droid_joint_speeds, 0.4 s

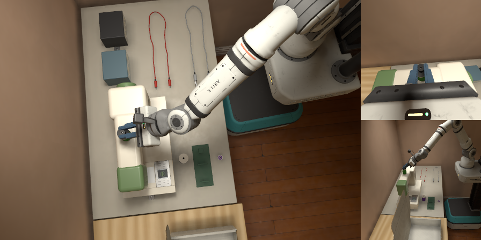R joints -28 31 99 -89 27 -71, 720 241 1100, 81 -8 -59, -9 -100 1, 15. Torso joints 549. Camera 577 390 1968, -4 -17 -98, -98 19 0

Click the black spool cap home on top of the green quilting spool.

[0.01, 0.00, 0.01, -0.05, -0.01, 0.04, 0.76, 0.001]
